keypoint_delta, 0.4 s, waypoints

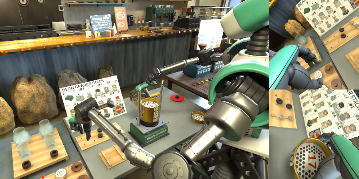R 52 633 1085, 3 100 0, -100 3 7, 96, tips 15 -16 120, 21 114 119, 3 114 119, -12 112 119, -27 106 101. L -205 525 598, 0 100 -1, 57 0 -82, 37, tips 15 -21 125, 24 -73 126, 6 -73 125, -10 -40 66, -21 -39 59. Base. Camera 790, 1 45 89, 100 -1 0

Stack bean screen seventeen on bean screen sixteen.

R493405461495499472505501524t499517504i499485505m501495502l499503498 L500500500498500503503500496t500500500i500500500m500500501r500500500l500500499 B500500500
